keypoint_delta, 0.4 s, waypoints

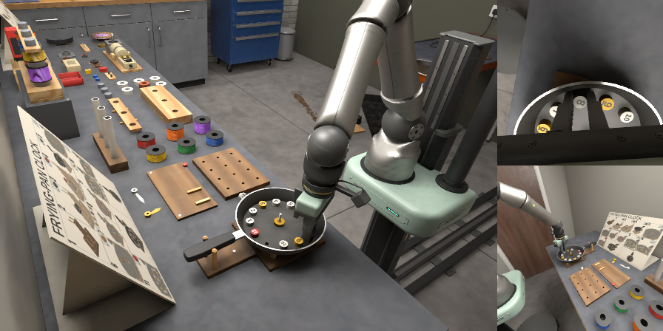R 168 552 546, 0 100 0, -53 0 -85, 18. Camera 600, 3 57 82, 100 -6 0

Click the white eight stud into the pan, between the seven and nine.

R500500500506500514490500488
